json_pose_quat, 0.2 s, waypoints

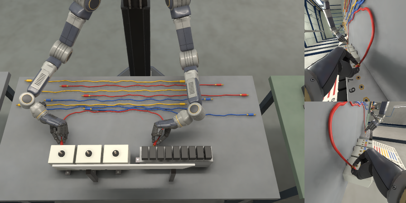R 660 -338 49, 80 12 -58, -12 99 4, 1, tips 13 36 124, 16 58 125, 7 45 64, -10 43 57, -21 41 52. L 667 106 50, 72 -39 -57, 45 89 -4, 0, tips 14 -36 124, 17 -58 126, 7 -44 64, -10 -42 57, -22 -41 52. Base. Camera 1076 81 1202, -47 1 -88, 1 100 0
{"right": {"position": [0.660, -0.338, 0.049], "rotation": [0.456, -0.044, 0.888, 0.046], "gripper": 0.001, "thumb": [0.013, 0.036, 0.124], "index": [0.016, 0.058, 0.125], "middle": [0.007, 0.045, 0.064], "ring": [-0.010, 0.043, 0.057], "little": [-0.021, 0.041, 0.052]}, "left": {"position": [0.667, 0.106, 0.050], "rotation": [0.444, 0.194, 0.866, -0.123], "gripper": 0.000, "thumb": [0.014, -0.036, 0.124], "index": [0.017, -0.058, 0.126], "middle": [0.007, -0.044, 0.064], "ring": [-0.010, -0.042, 0.057], "little": [-0.022, -0.041, 0.052]}, "base": [0.000, 0.000, 0.000]}

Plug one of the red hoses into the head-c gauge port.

{"right": {"gripper": 0.000, "thumb": [0.015, 0.043, 0.122], "index": [0.017, 0.053, 0.123]}, "left": {"rotation": [0.445, 0.193, 0.866, -0.123], "thumb": [0.015, -0.043, 0.122], "index": [0.017, -0.051, 0.124], "ring": [-0.010, -0.043, 0.056], "little": [-0.021, -0.041, 0.052]}}
